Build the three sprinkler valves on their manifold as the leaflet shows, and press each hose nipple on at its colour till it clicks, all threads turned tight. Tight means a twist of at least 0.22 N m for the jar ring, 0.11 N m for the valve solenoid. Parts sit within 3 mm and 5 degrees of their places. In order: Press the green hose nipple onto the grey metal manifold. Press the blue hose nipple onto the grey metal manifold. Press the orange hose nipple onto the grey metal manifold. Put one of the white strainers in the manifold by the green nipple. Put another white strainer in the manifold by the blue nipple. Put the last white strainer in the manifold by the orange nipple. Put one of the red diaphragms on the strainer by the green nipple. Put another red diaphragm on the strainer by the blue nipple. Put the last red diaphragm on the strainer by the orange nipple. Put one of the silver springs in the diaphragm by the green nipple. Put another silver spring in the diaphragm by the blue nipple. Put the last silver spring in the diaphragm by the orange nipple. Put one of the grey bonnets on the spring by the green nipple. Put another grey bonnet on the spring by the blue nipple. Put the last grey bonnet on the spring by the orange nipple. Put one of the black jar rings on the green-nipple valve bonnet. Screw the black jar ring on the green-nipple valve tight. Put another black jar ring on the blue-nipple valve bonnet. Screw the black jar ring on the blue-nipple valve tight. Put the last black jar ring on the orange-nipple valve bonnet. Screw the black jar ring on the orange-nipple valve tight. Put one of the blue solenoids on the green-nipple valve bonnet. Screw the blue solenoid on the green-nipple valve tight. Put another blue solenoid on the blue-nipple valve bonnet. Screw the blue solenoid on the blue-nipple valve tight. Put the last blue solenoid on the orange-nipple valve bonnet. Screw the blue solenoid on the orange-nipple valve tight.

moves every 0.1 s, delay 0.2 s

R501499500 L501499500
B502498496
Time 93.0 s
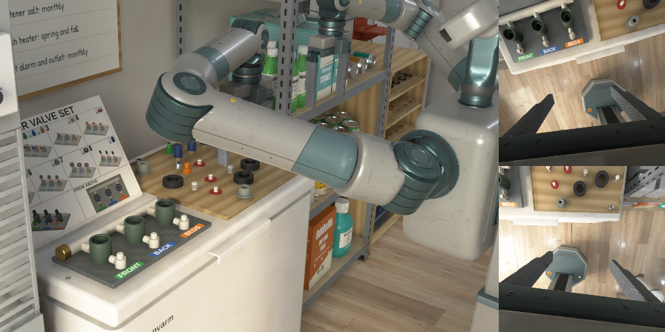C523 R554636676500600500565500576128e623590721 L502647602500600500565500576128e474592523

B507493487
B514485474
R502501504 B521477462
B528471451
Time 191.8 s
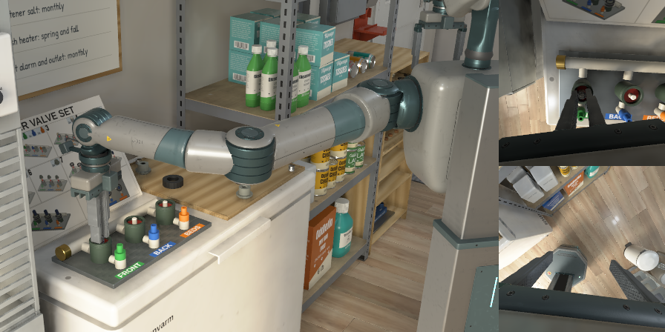C523 R650636767500600500598500522128e732591762 L421695588500600500538500593018e504632567

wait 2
L501497499
L501486500
L502475505500500500512
L506473522500501500500e497493503
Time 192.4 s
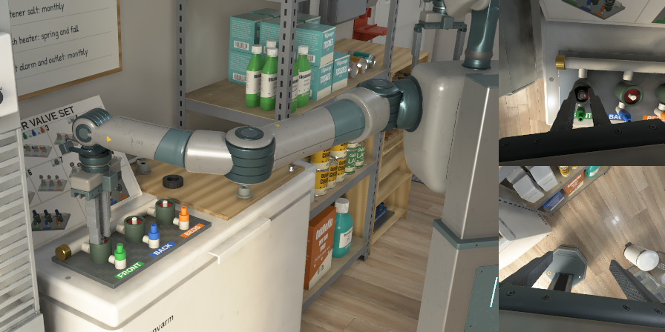C523 R650636767500600500598500522128e732591762 L421695588500600500538500593028e504631567

L509478541500502500500e494497506
L511487556e490501510
L512494562500502500500e489503512
L513498564500503500500
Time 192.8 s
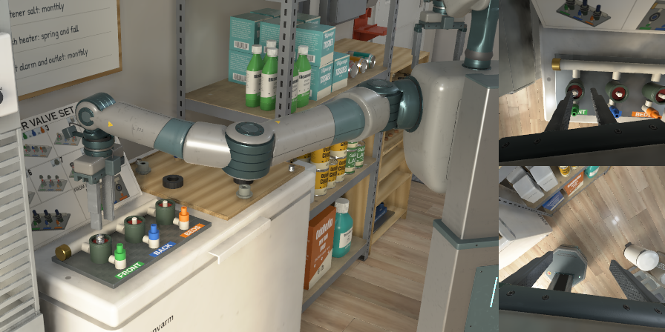C523 R650636767500600500598500522128e732591762 L423686598500600500539500592040e502629568

L513499563
L513499564501502500500
L513499564501502500500
L513499564501503499500e480500526
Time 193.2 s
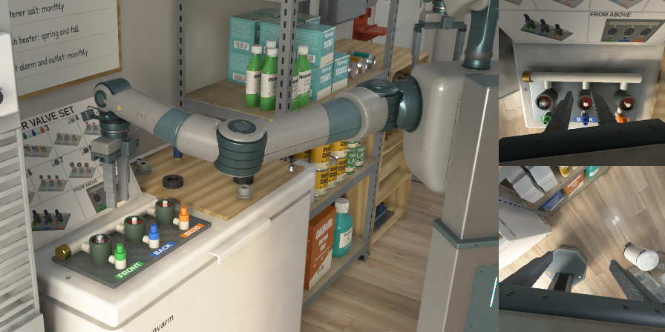C523 R650636767500600500598500522128e732591762 L428686621499600499541501591040e497629574

L513498564e478502531
L512498564501502500500
L511498564501502500500
L510499564500502500500
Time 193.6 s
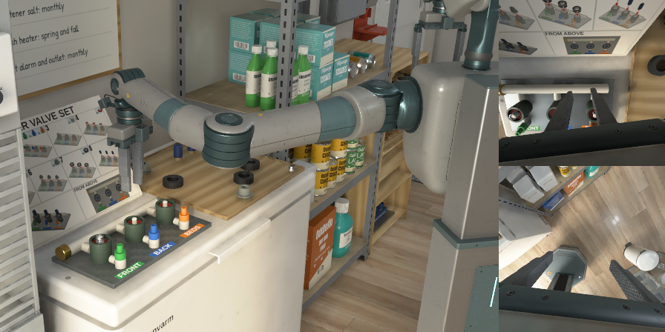C523 R650636767500600500598500522128e732590762 L433686645500600500544500590040e490629585

L508498565500502500500
L504498565501502500500
L501499564501503500500
L497499564
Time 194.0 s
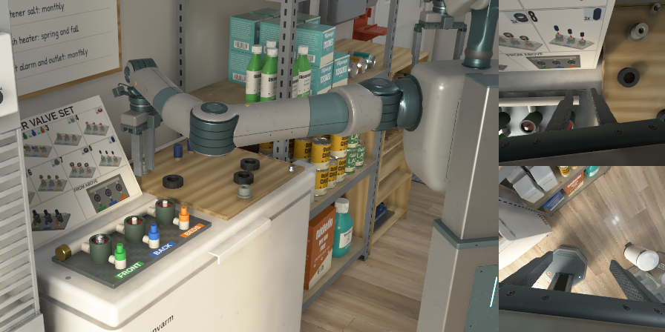C523 R650636767500600500598500522128e732590762 L437686669500600499546501589040e482627600

L494498564501503500500
L489498564
L485499563500502501500
L480499561500502501500
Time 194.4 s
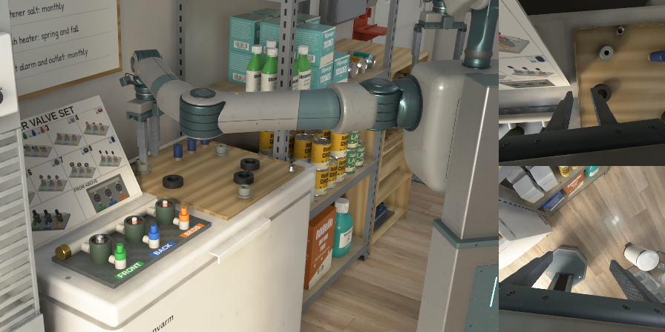C523 R650636767500600500598500522128e732590762 L436686693501600500549500587040e476626621

L477499559500503501500
Re498501500 L475501556e500496574
L476505551501502501500
L481508538501502502500
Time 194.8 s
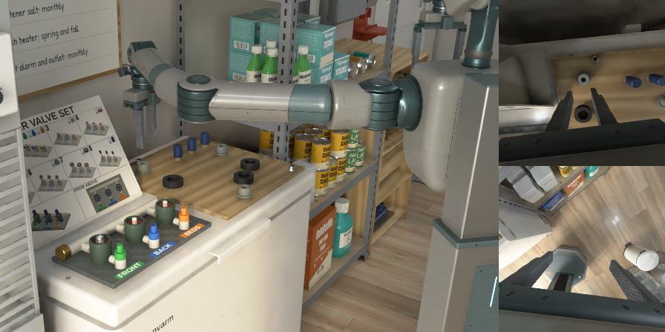C523 R650636767500600500598500522128e732590762 L430686713501600499551500586040e474625641

L488512524
L494509510
hold
L500499499
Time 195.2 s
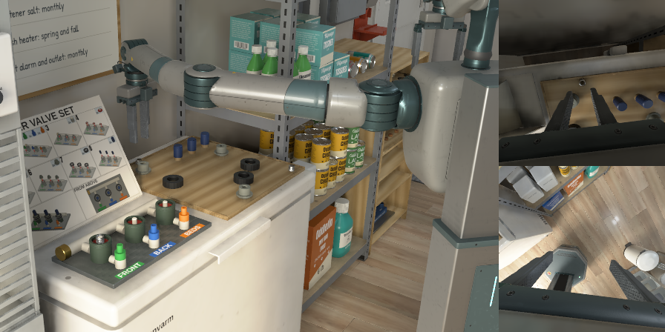C523 R650636767500600500598500522128e732590762 L423690730501600500553500585040e477625664

hold
hold
hold
hold
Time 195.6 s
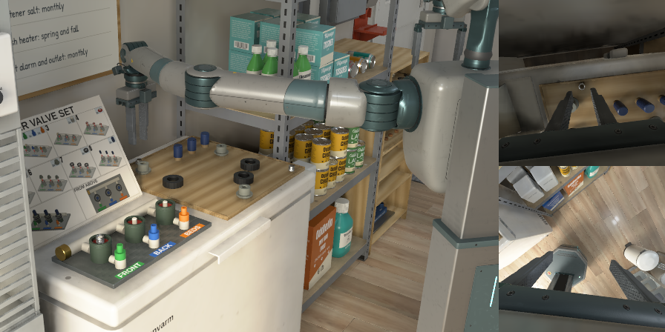C523 R650636767500600500598500522128e732590762 L422691730500600500553500585040e477625664

hold
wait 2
L502510498
L502523498
L501533498
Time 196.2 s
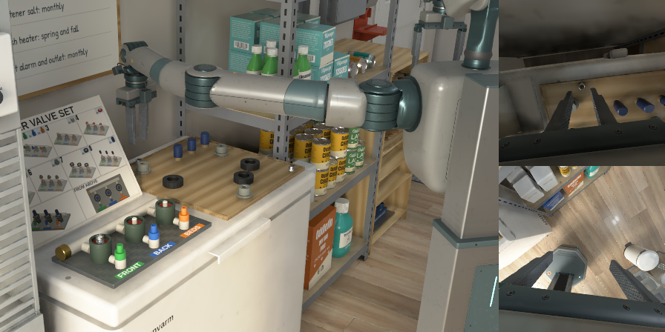C523 R650636767500600500598500522128e732590762 L422691730500600500553500585040e477625663

L501534499
L501527499
L502519499
L502509499
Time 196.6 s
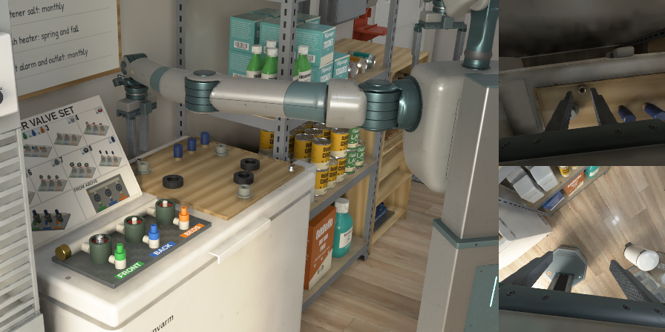C523 R650636767500600500598500522128e732590762 L422703730500600500553500585040e477631664

hold
hold
hold
L501499499500500500475
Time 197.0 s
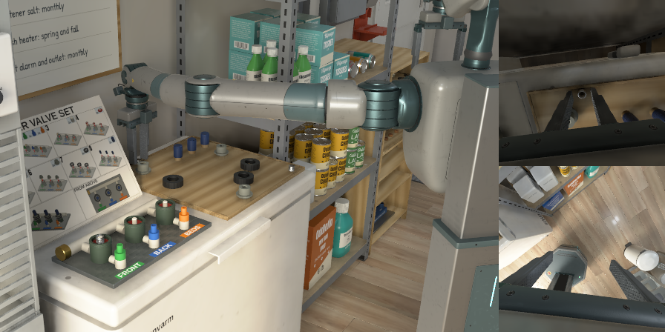C523 R650636767500600500598500522128e732590762 L423707730500600500553500585040e477632663

hold
hold
hold
hold
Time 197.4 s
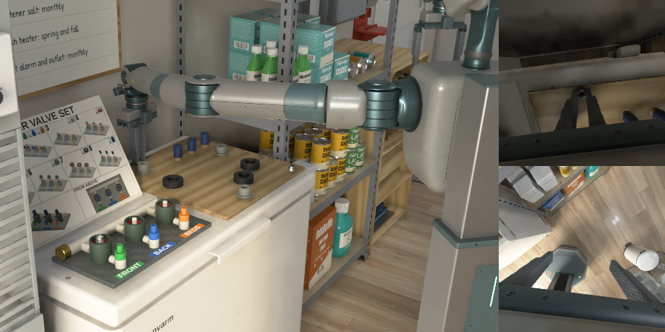C523 R650636767500600500598500522128e732590762 L422707730500600500553500585018e477632664

hold
L502487499
L502474498
L504458494
Re499501501 L507451486e497481484
L512456471
L517468457500499500500
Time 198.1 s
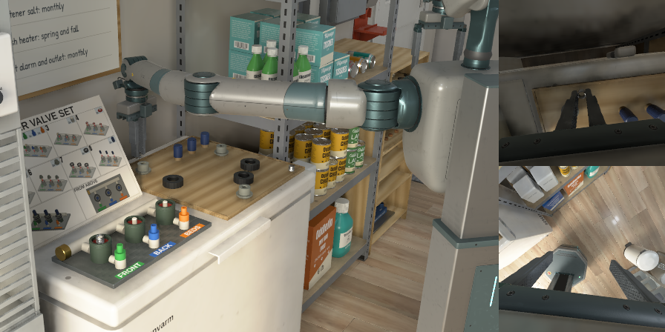C523 R650636767500600500598500522128e732590762 L423697729500600500553500585018e476627660

L520483446
L522493442500498499500
L522498440
L521499440
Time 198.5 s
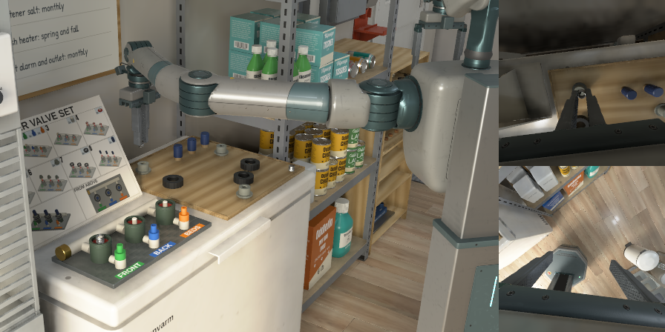C523 R650636767500600500598500522128e732590762 L427687716499600500553500585018e474625644

L519499439500499499500
L518499439
Re498501501 L516499438500498499500e516505446
L514499438e518506449
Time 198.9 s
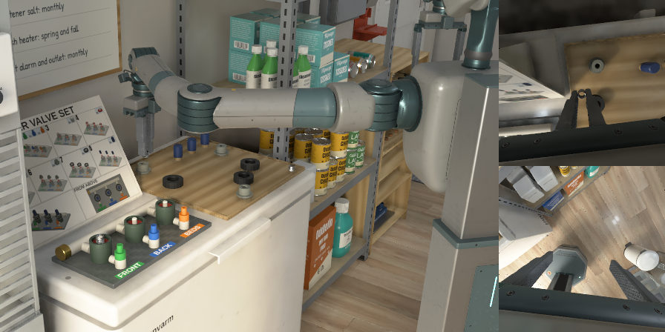C523 R650636767500600500598500522128e732590762 L433686694499600500551500586018e476626619

L512499438e521507451
L511499438499499499500e522506454
L509499438
L507499438500498500500
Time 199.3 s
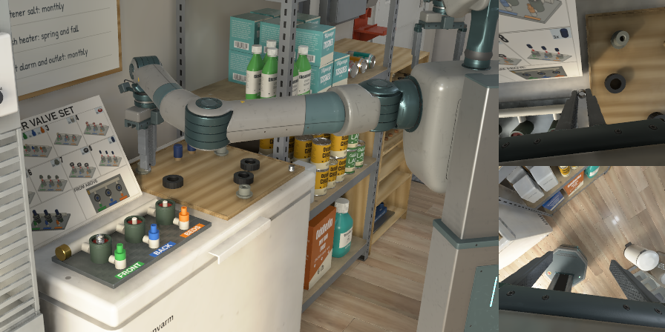C523 R650636767500600500598500522128e732590762 L438686668499600501550500587018e485629594

L505498438500498500500
L503498437e526503464
L502499437499499500500e525503468
L500500438e525502470
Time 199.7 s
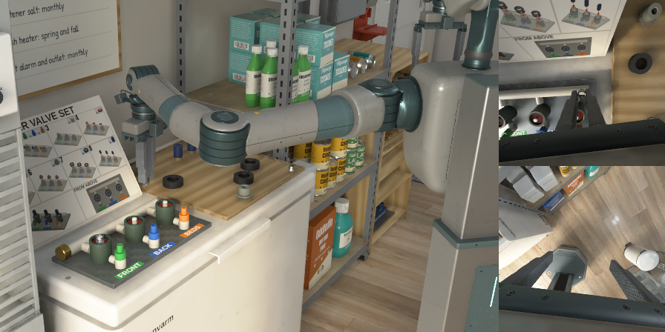C523 R650636767500600500598500522128e732590762 L439686645500600501548500588018e494629578

L499499440500498500500e523500474
L498498444e521501478
L499498455e516501484
L500499467
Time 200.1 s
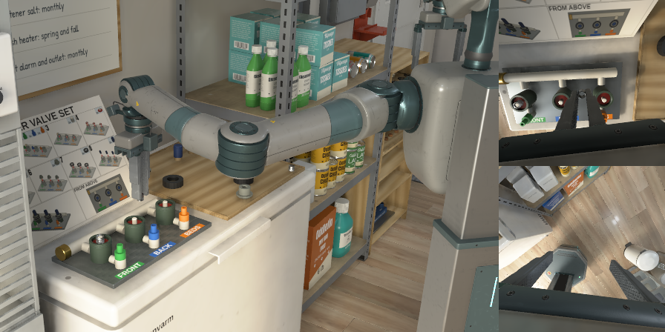C523 R650636767500600500598500522128e732591762 L438687623500600500546500589018e503630567

L500499481
hold
L501499498
hold
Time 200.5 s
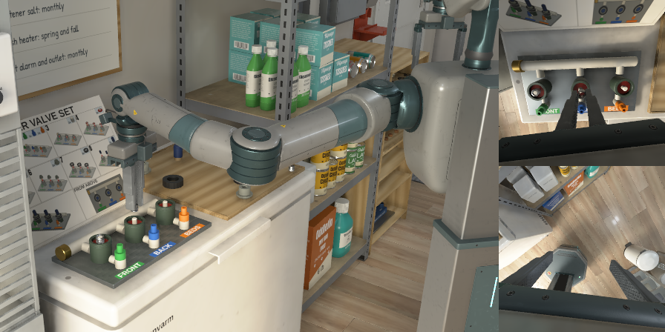C523 R650636767500600500598500522128e732591762 L437686612500600501546499589018e507630564

hold
L502507499
L502514499
L501516500
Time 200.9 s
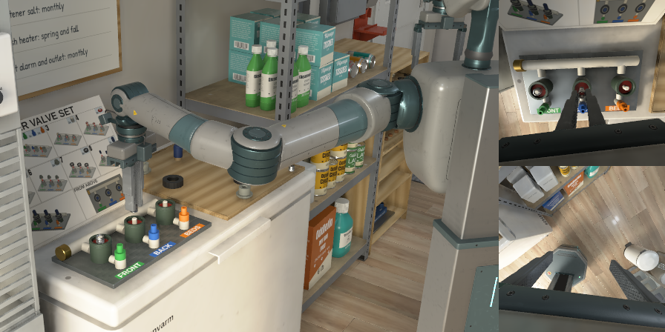C523 R650636767500600500598500522128e732591762 L437687612500600500546500589018e507630564

L501513500
L501511500
L501510500
L501506499
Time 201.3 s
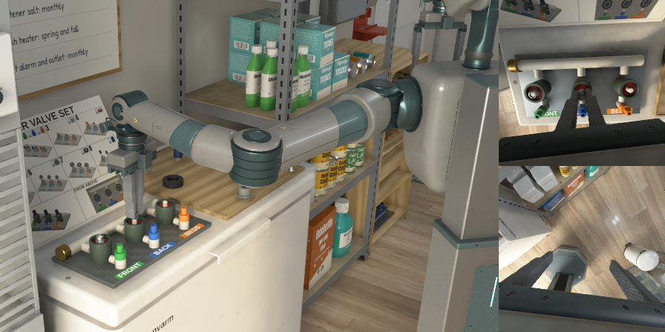C523 R650636767500600500598500522128e732591762 L437692612500600500546500589018e507632563

L501502499
hold
hold
L501500499500499500510
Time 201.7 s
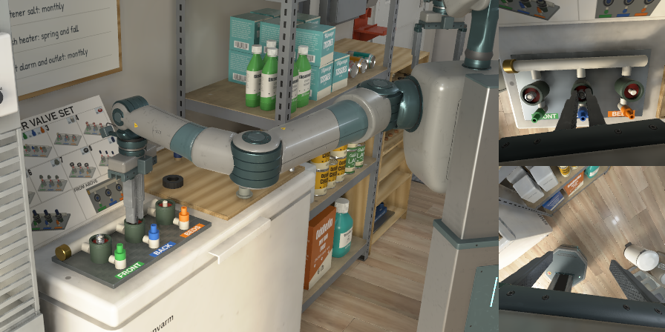C523 R650636767500600500598500522128e732591762 L437695612500600500546500589018e507632563

hold
L501499500500500500500
hold
L502492500
